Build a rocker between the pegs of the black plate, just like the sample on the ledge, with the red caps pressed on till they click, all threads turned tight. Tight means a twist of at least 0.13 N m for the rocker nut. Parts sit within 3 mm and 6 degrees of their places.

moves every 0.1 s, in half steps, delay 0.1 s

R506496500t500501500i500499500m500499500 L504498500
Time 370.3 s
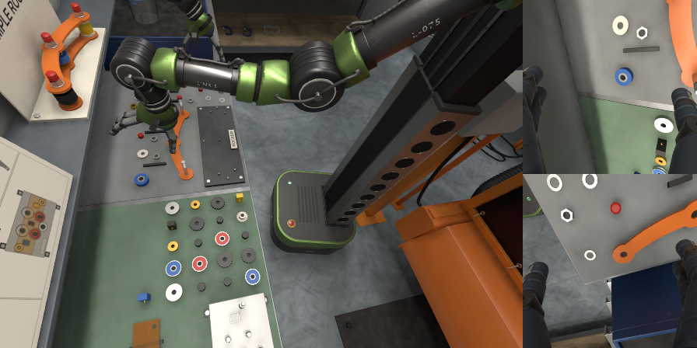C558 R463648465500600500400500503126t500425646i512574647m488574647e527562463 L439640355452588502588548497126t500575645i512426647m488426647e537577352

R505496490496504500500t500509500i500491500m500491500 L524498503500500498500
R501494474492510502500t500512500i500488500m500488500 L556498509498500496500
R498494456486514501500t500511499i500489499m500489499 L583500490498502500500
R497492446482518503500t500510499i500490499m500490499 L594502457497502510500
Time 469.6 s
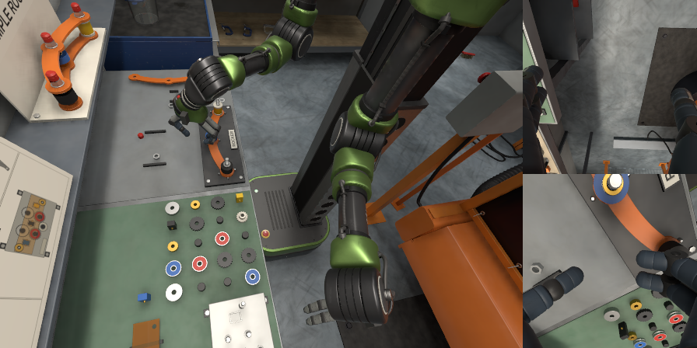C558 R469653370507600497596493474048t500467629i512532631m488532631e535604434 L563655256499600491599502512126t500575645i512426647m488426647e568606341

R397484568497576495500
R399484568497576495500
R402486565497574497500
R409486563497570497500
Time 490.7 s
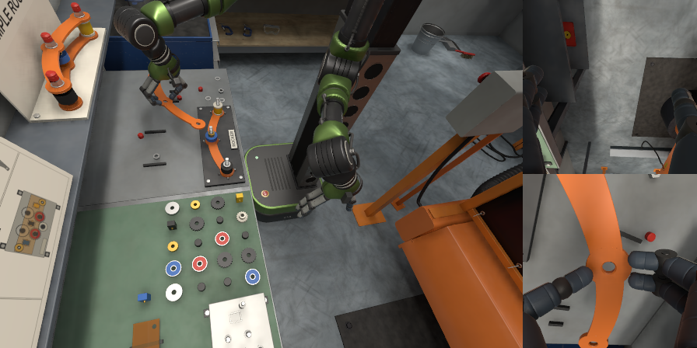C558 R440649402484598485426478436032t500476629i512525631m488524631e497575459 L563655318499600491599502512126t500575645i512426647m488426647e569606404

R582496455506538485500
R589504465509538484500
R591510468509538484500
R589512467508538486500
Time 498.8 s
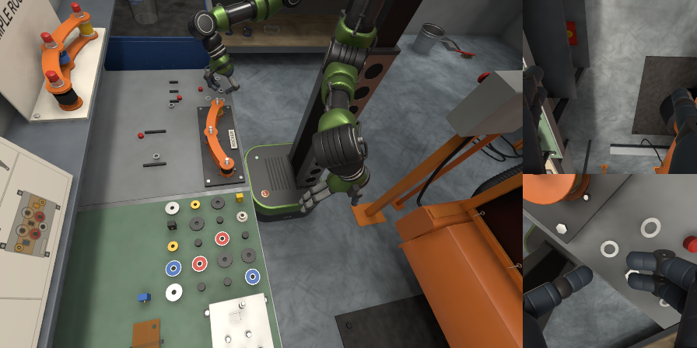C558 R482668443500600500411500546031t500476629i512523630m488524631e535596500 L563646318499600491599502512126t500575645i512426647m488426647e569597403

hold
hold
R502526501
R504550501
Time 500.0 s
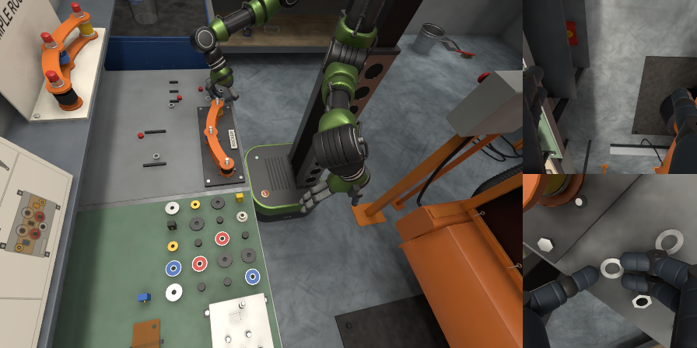C558 R482679442500600500411500545018t500482629i512517630m488517631e532596498 L563647318499600491599502512126t500575645i512426647m488426647e569597403

Rt500504500i500496500m500495500
Rt500504500i500500501m500500499
Rt500504500i500501500m500500499
Rt500501500i500498499m500498499
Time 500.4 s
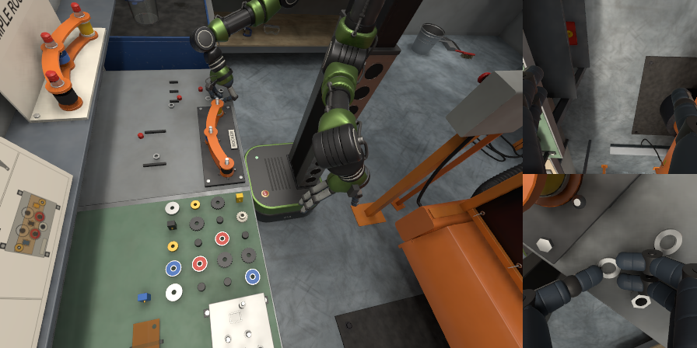C558 R482679442500600500411500545012t500485629i512514631m488514631e532596498 L563646318499600491599502512126t500575645i512426647m488426647e569597403

Rt500502499i500496498m500495499
R499500502t500502498i500495498m500495498
R501488502i500496498
R502474501t500503498
R502462494t500504498
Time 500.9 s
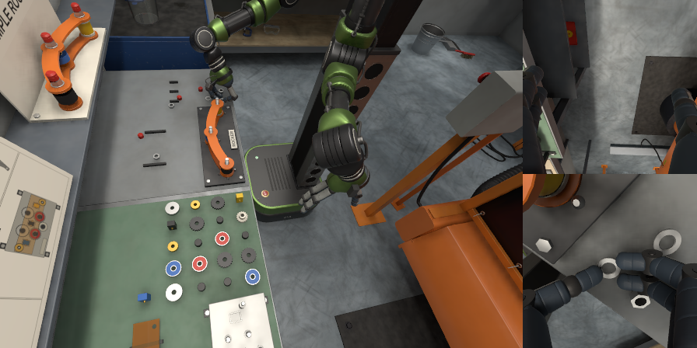C558 R482678442500600500411500545012t500485629i512514631m488513631e532596498 L563646318499600491599502512126t500575645i512426647m488426647e569597403

R499454487
R499434475
R497414460499500498500
R493408438
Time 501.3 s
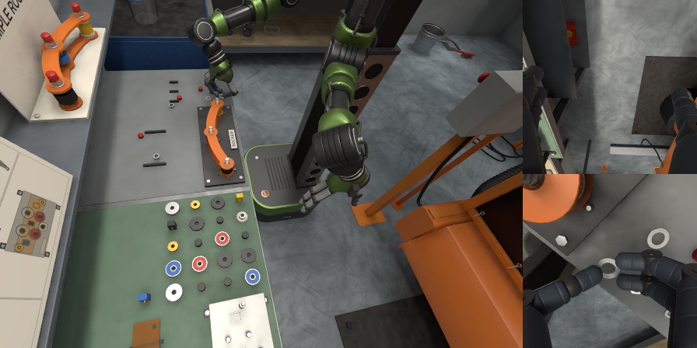C558 R482670440500600500411500545012t500485629i512514630m488513630e533596498 L563646318499600491599502512126t500575645i512426647m488426647e569597403

R491416422
R492450419
R494484427
R499504454
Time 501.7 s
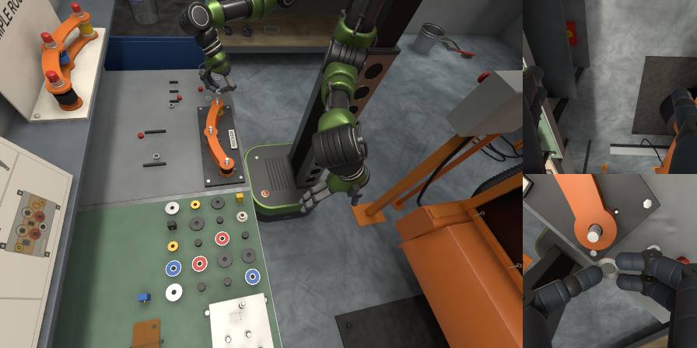C558 R480656427501600500411501545012t500485629i512514630m488513630e528594492 L563646318499600491599502512126t500575645i512426647m488426647e569597403

R499504481498500499500
hold
hold
hold
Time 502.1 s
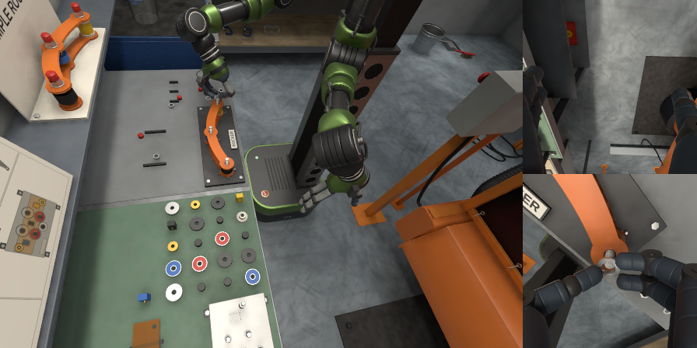C558 R479656421502600500411501545012t500485629i512514630m488513630e525593488 L563647318499600491599502512126t500575645i512426647m488426647e569597404

R500502500
R498504499498500499500
R500508500
R501510502
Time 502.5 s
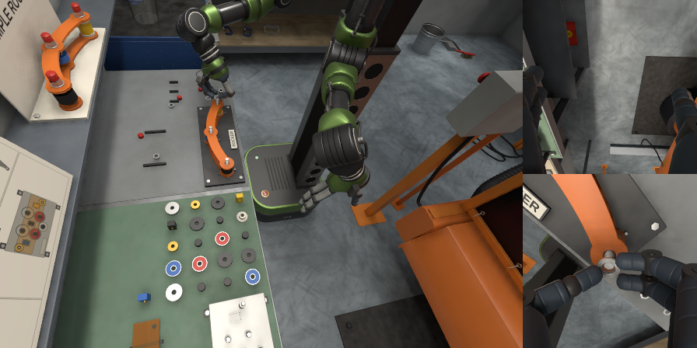C558 R479657421502600499411502545012t500485629i512514630m488513630e525593488 L563646318499600491599502512126t500575645i512426647m488426647e569597403

R501510502m500497500
R501512502
R501520502
R501526502t500503498i500498499m500498499
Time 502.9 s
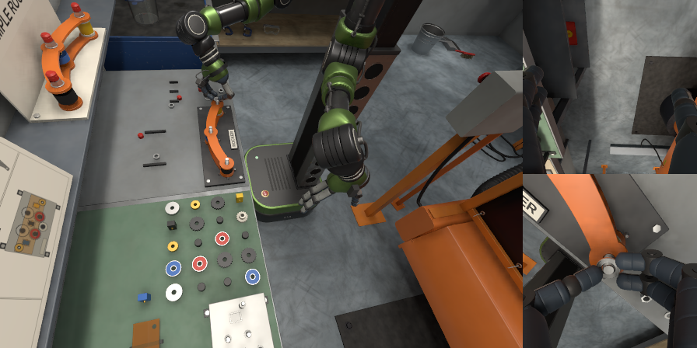C558 R479659421502600499411502545012t500485629i512514630m488513631e525592488 L563646318499600491599502512126t500575645i512426647m488426647e569597403

R501520502t500501499i500499499m500499499
R501510502t500499500i500501500m500501500
Rt500498500i500503500m500503500
Rt500496500i500504500m500504500
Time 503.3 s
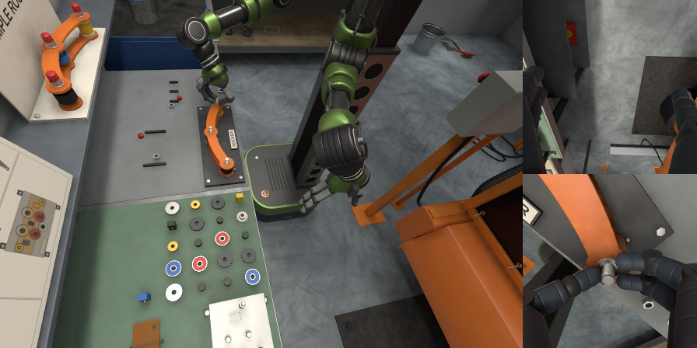C558 R479662421502600499411502545012t500484629i512514630m488513631e525592488 L563646318499600491599502512126t500575645i512426647m488426647e569597403

R501500502t500494500i500506500m500507499
Rt500496500
hold
hold
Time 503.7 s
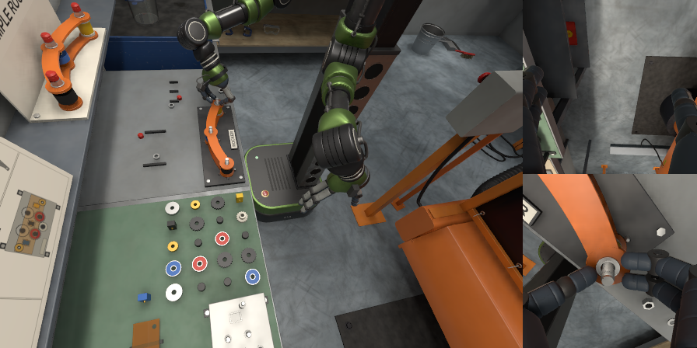C558 R479663421502600499411502545023t500479629i512519630m488519631e525592488 L563646318499600491599502512126t500575645i512426647m488426647e569597403

hold
R501472513500502500500t500497500i500503500m500503500
R500450529500504500500
R498458566500512500500m500502500
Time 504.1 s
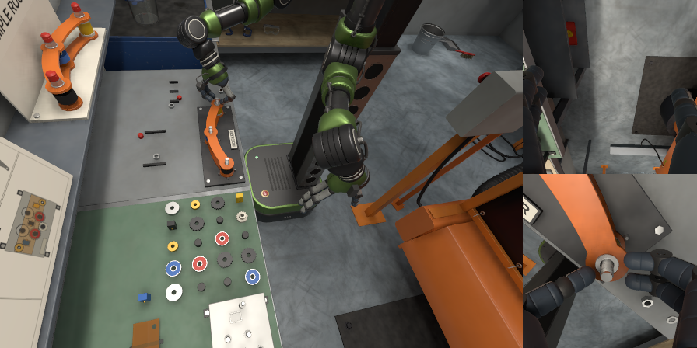C558 R479660422502600499411502546028t500477629i512522630m488522631e525592488 L563647318499600491599502512126t500575645i512426647m488426647e569597403

R494484600502518501500
R493506625502522501500
R491516631502522501500
R492524629502522501500
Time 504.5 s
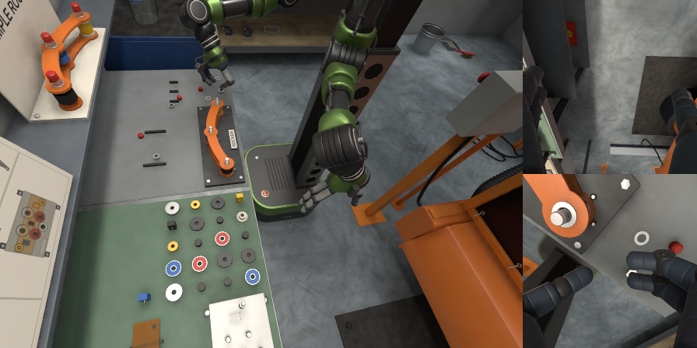C558 R477657439501600499417502555030t500476629i512523630m488523631e532595497 L563646318499600491599502512126t500575645i512426647m488426647e569597404

R490530626501524502500
R492536622503524503500
R493540619503522503500
R493536602502518501500
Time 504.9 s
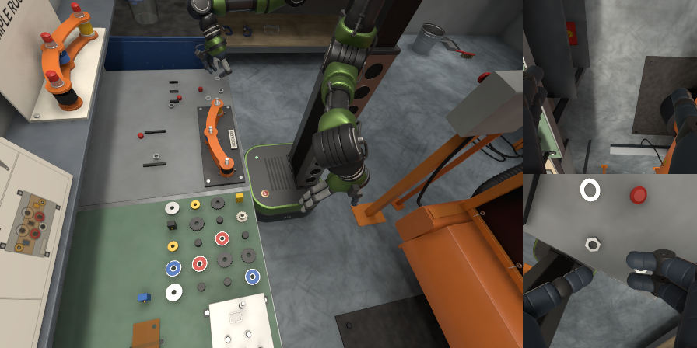C558 R476662459501600499425501566031t500476629i512523630m488523631e541597506 L563646318499600491599502512126t500575645i512426647m488426647e569597403

R496528580502514501500
R499516548502510501500
R500508521
R500502506
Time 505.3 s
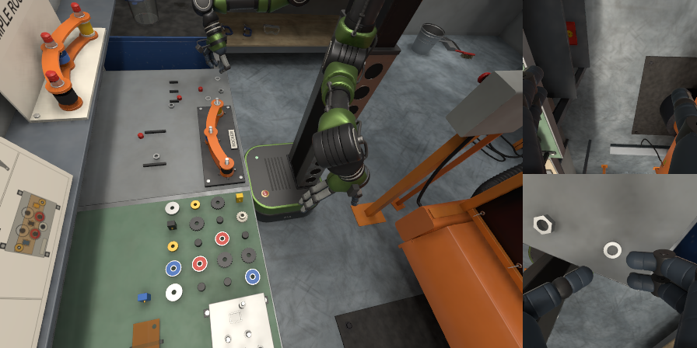C558 R475668475501600499431501573031t500476629i512523630m488523631e545597508 L563646318499600491599502512126t500575645i512426647m488426647e569597403

hold
hold
R502524501
R502550501
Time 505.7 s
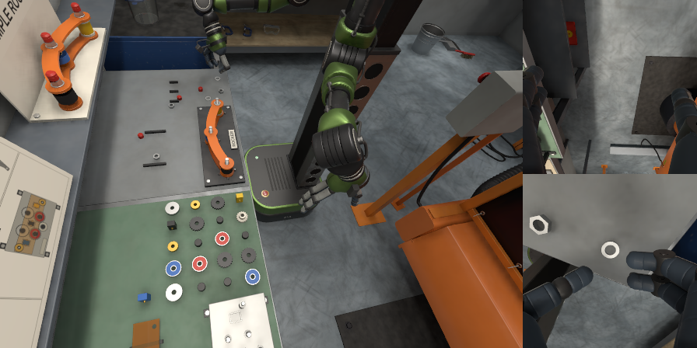C558 R474668475500600500432500573031t500476629i512523630m488523631e545597508 L563646318499600491599502512126t500575645i512426647m488426647e569597403

R502560501501498502500
R502550501t500504500i500496500m500496500
R502532501i500495500m500495500
Rt500504500i500495500m500495500
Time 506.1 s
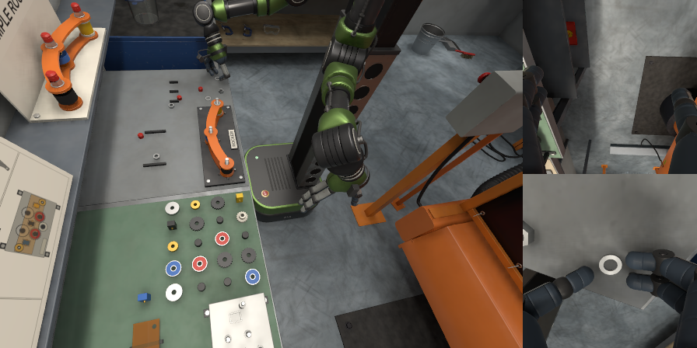C558 R474678475500600501431499573027t500478629i512521630m488521631e543597507 L563646318499600491599502512126t500575645i512426647m488426647e569597403

Rt500504500i500495500m500495500
R501502502t500504501i500495500m500495500
Rt500504501i500495500m500495500
Rt500504501i500495500m500495500
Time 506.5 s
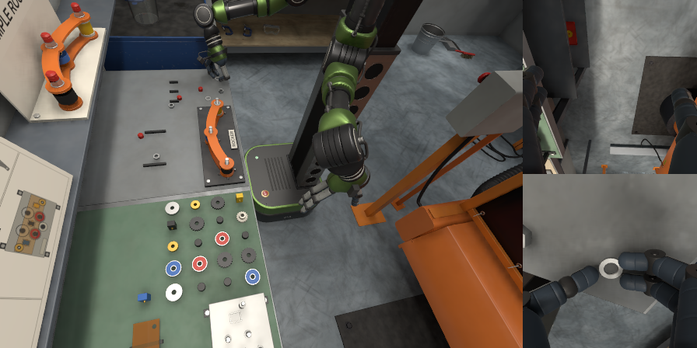C558 R475679475500600501431499573017t500481629i512515630m488515631e543597507 L563646318499600491599502512126t500575645i512426647m488426647e569597403

Rt500505500i500495500m500495500
Rt500505500i500495500m500495500
Rt500505500i500500499m500500499
Rt500501499i500499498m500498498
Rt500503498i500497498m500496498
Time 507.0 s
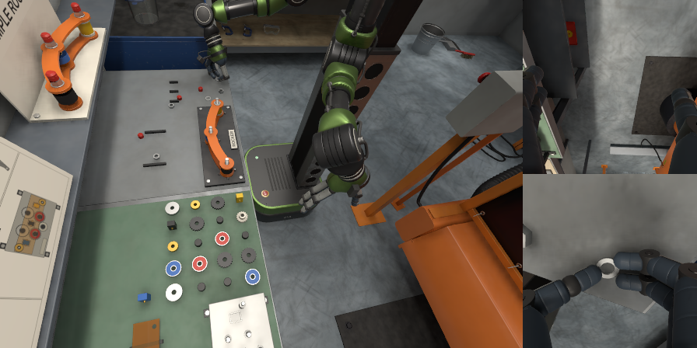C558 R475678475499600500431499573011t500484630i512512632m488513632e543597507 L563646318499600491599502512126t500575645i512426647m488426647e569597403

R501502502t500504498i500495498m500495498
R502488501
R501476496i500496498
R503464484
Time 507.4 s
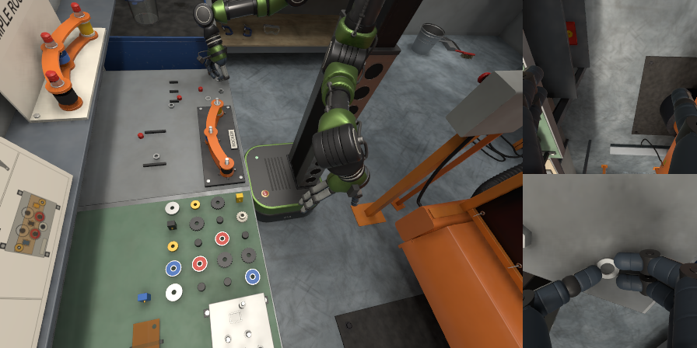C558 R475679475499600501431499573012t500484629i512512631m488513631e543597507 L563646318499600491599502512126t500575645i512426647m488426647e569597403

R503460468
R505452441
R503442418
R504432399499500498500
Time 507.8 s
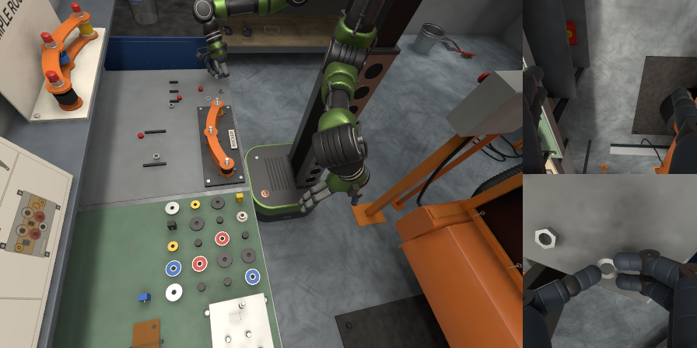C558 R475671469499600501431499573011t500484630i512512631m488512631e543597507 L563646318499600491599502512126t500575645i512426647m488426647e569597403

R506428392
R505430389
R506434385
R505444381
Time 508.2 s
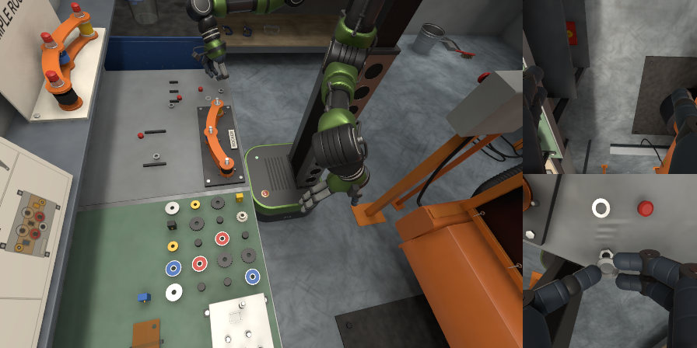C558 R475661453500600501431499573011t500484630i512512631m488512631e539597504 L563646318499600491599502512126t500575645i512426647m488426647e569597403

R507456377
R508472373
R506484371496500499500
R506500371
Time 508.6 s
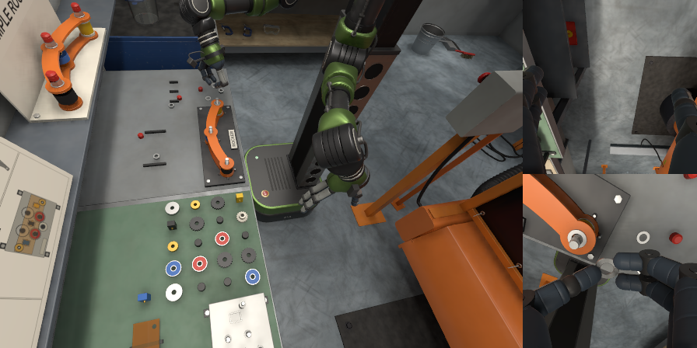C558 R476651428500600501431499573011t500484630i512512631m488512631e530595495 L563646318499600491599502512126t500575645i512426647m488426647e569597403

R506512371
R506522373
R504526378
R505524397
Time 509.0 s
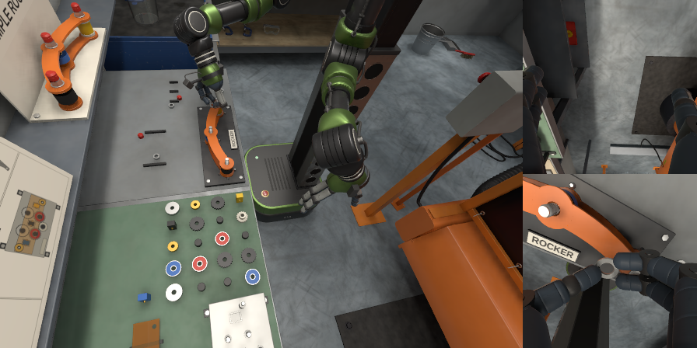C558 R477652403501600500431500573011t500484630i512512631m488512631e522590480 L563646318499600491599502512126t500575645i512426647m488426647e569597403

R504518420t500505496i500497499
R503512453
R501504482
hold
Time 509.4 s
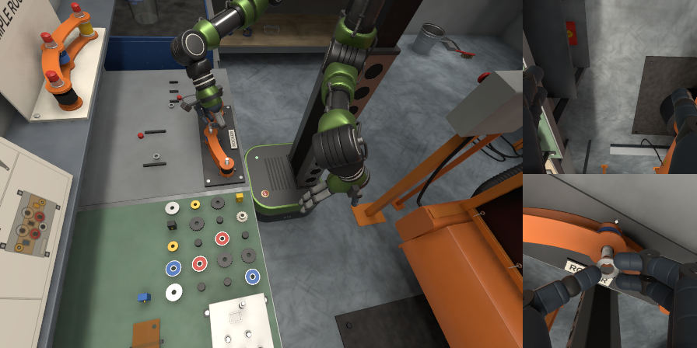C558 R478656387501600500431501573012t500484629i512512631m488512631e516582468 L563647317499600491599502512126t500575645i512426647m488426647e569597404

hold
hold
R497502503
R495504503
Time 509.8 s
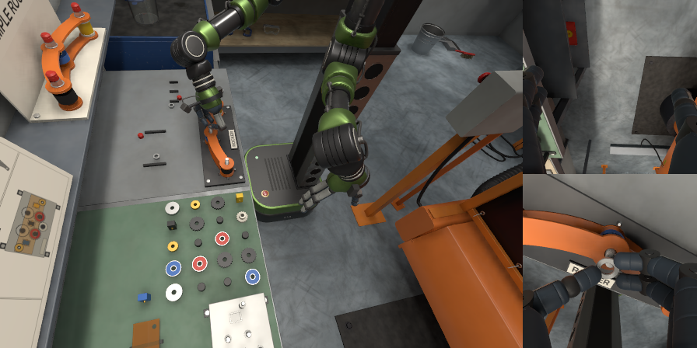C558 R478656387501600500431501573012t500484629i512512631m488512631e516582467 L563646318499600491599502512126t500575645i512426647m488426647e569597404

R494506505
R496506505
R499508504
R501512502
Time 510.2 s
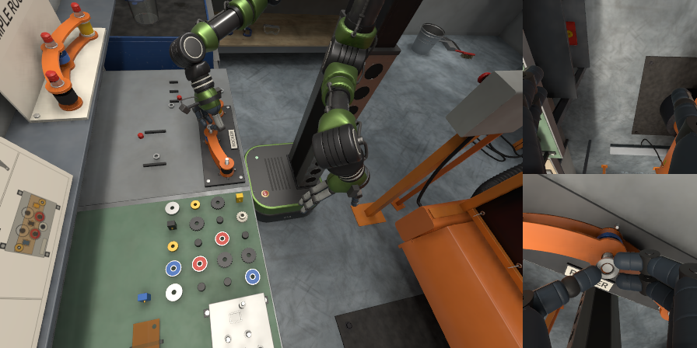C558 R476658387501600500431501573012t500484629i512512631m488512631e515582467 L563647318499600491599502512126t500575645i512426647m488426647e569597404

R501520502
R501528502t500504499i500498499m500497499
R501522502t500501500i500499500m500499500
R501512502t500499500i500501500m500501500
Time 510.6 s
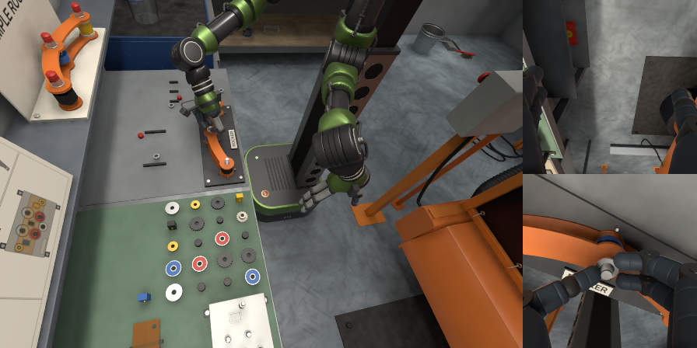C558 R476660387501600500431501573012t500484629i512512631m488512631e514581466 L563646318499600491599502512126t500575645i512426647m488426647e569597404

Rt500498500i500503500m500503500
Rt500496500i500504500m500504500
Rt500495500i500505500m500505500
Rt500496500i500506500m500506500
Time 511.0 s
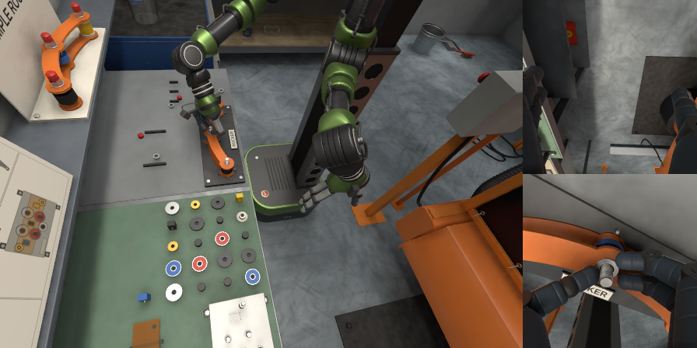C558 R476663387501600499431501573016t500481629i512514631m488515631e514580466 L563646318499600491599502512126t500575645i512426647m488426647e569597404

Rt500499500m500505499
Rm500503499
hold
hold
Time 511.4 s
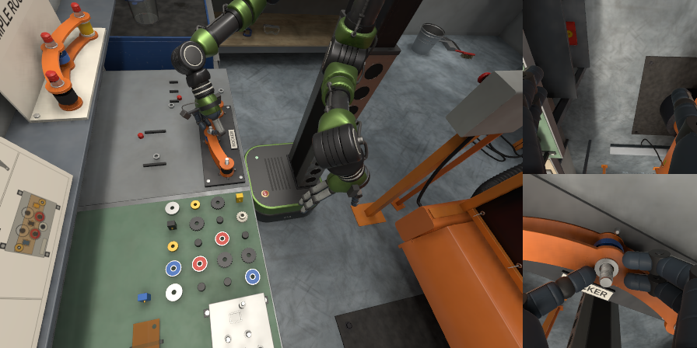C558 R476663387501600500431501573025t500478629i512520631m488520631e514580466 L563647318499600491599502512126t500575645i512426647m488426647e569597404

R502472509500502500500t500497500i500503499m500503500
R498448520500508500500
R495444546500520500500i500503500
R492458571500532500500
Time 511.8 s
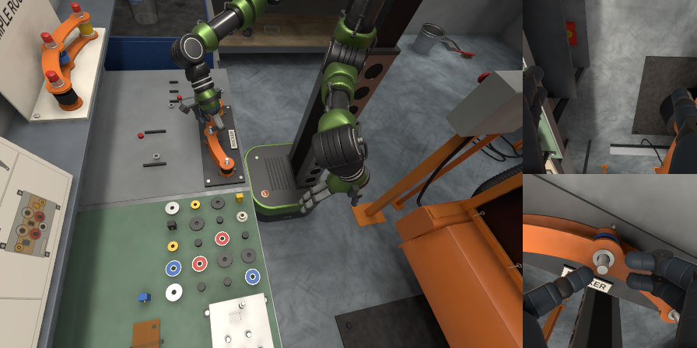C558 R476657389501600499434501575029t500476629i512522630m488523631e515582468 L563647317499600491599502512126t500575645i512426647m488426647e569597404

R488472590500540500500
R486478598500544500500
R485488602500546500500
R486500600502546501500
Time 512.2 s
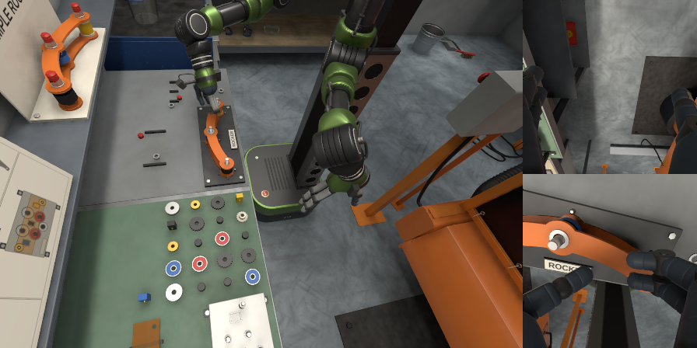C558 R474652404501600499454501589031t500476629i512523631m488523631e523590482 L563646318499600491599502512126t500575645i512426647m488426647e569597404

R487514596502546501500
R488522590502544501500
R489534588501544502500
R490542586501544502500
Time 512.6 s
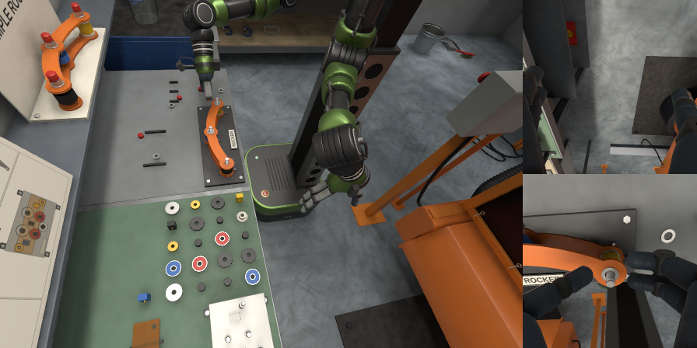C558 R471654419501600499478501597031t500476629i512523631m488523631e531595495 L563646318499600491599502512126t500575645i512426647m488426647e569597403

R490550586502546501500
R490552585500544500500
R490548576500540500500
R492540564501532502500
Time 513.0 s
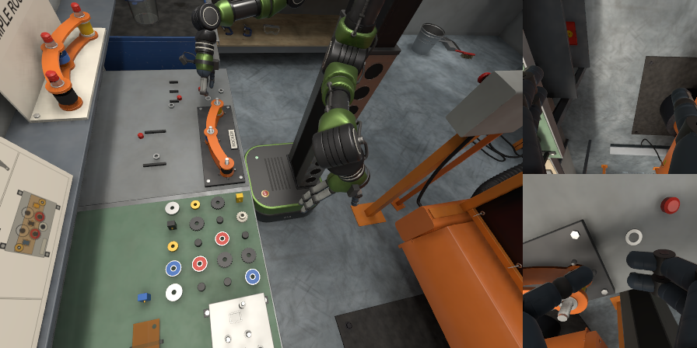C558 R469664437501600499509501600031t500476629i512523631m488523631e539597503 L563646318499600491599502512126t500575645i512426647m488426647e569597403

R495524540501520502500
hold
hold
hold
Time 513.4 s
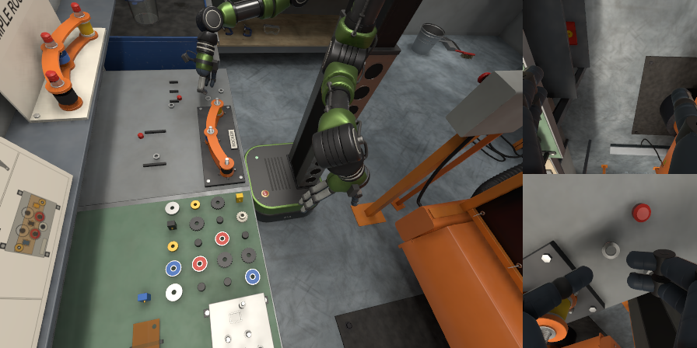C558 R468668443500600500521500598031t500476629i512523631m488523631e543597506 L563646318499600491599502512126t500575645i512426647m488426647e569597403

R504526501
R504552501
R503562503
R501550502t500504500i500496500m500496500
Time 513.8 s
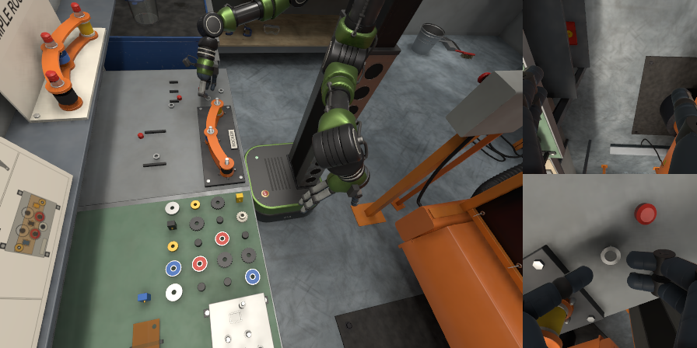C558 R468672443500600500521500598031t500476629i512523631m488523631e542597506 L563646318499600491599502512126t500575645i512426647m488426647e569597403

R501530502i500495500m500495500
R502514501500500500500t500504501i500495500m500495500
Rt500504501i500495500m500495500
Rt500504501i500495500m500495500
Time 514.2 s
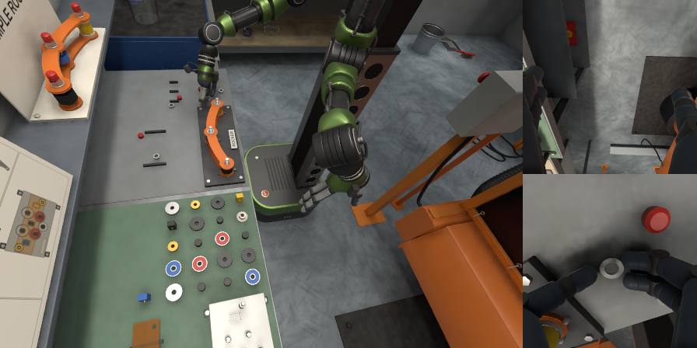C558 R468679443500600500521500598022t500480629i512519631m488519631e541597505 L563646318499600491599502512126t500575645i512426647m488426647e569597403

Rt500505500i500495500m500495500
Rt500505500i500495500m500495500
Rt500505500i500495500m500495500
Rt500505500i500499500m500499500
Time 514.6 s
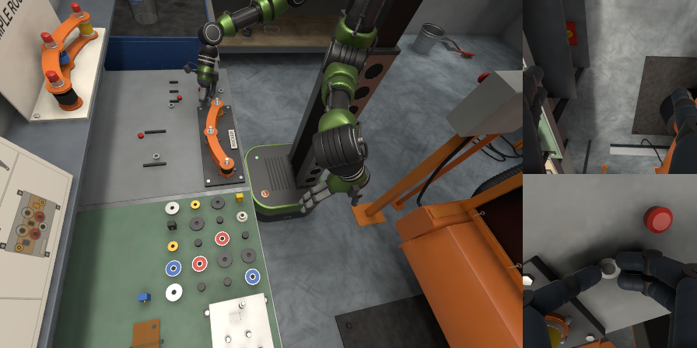C558 R467679443500600500521500598013t500484629i512514631m488514631e541597504 L563647318499600491599502512126t500575645i512426647m488426647e569597403

Rt500505500i500500499m500500499
Rt500502499i500497498m500497498
Rt500503497i500495497m500495497
R505504506i500494497
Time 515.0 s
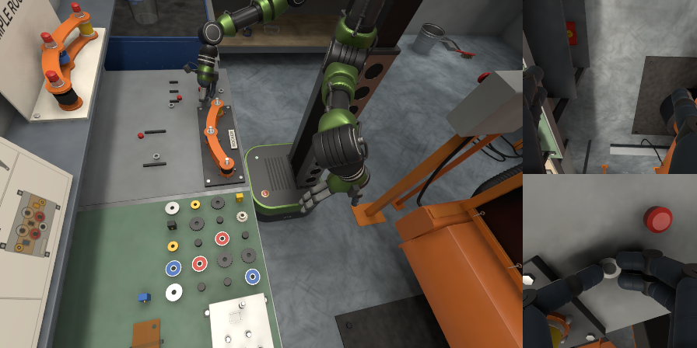C558 R467679443500600500521500598012t500485629i512514631m488514631e541597504 L563647318499600491599502512126t500575645i512426647m488426647e569597403

R505490504m500495498
R504476501i500495498
R505462491i500496498
R507454481
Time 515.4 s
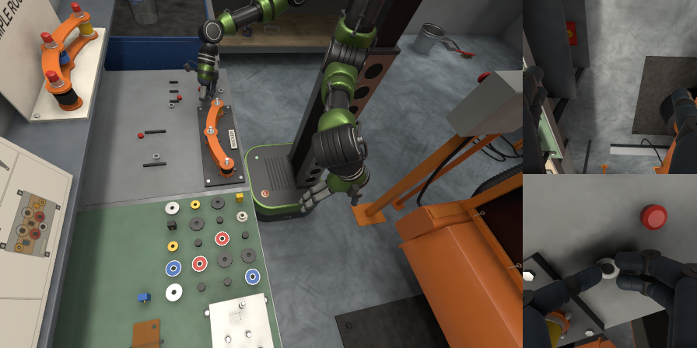C558 R468676443500600500521500598012t500484629i512513631m488513631e541597505 L563646318499600491599502512126t500575645i512426647m488426647e569597403

R514438465
R517422449500498500500
R521408433
R522402425500496500500
